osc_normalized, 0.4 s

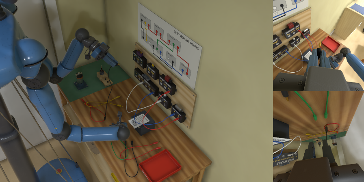R 446 -176 118, 20 78 -59, -97 26 0, 22. L 504 -91 503, 45 -69 -57, -84 -54 0, 10. Base. Camera -53 -1192 1437, 39 62 -68, 85 -53 0

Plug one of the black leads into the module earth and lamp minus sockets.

[-0.001, 0.182, -0.150, 0.034, -0.011, 0.149, 0.20, 0.000, 0.000, 0.000, 0.000, 0.000, 0.000, 0.99, 0.000, 0.000, 0.000]
